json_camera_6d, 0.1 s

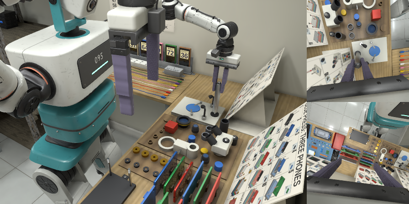R -24 -25 487, 2 83 55, 33 -53 78, 128. L 288 -59 1061, 1 83 55, -86 -27 43, 24. Base. Camera 1503, -2 -83 -55
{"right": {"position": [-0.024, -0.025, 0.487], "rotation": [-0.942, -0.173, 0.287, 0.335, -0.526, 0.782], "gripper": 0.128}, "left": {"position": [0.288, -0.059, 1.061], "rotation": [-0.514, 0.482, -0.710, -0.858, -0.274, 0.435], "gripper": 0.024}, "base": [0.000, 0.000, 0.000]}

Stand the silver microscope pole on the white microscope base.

{"right": {"position": [-0.025, -0.026, 0.487], "rotation": [-0.942, -0.172, 0.287, 0.335, -0.526, 0.782], "gripper": 0.128}, "left": {"position": [0.289, -0.058, 1.062], "rotation": [-0.514, 0.482, -0.710, -0.858, -0.273, 0.435], "gripper": 0.011}, "base": [0.000, 0.000, 0.000]}
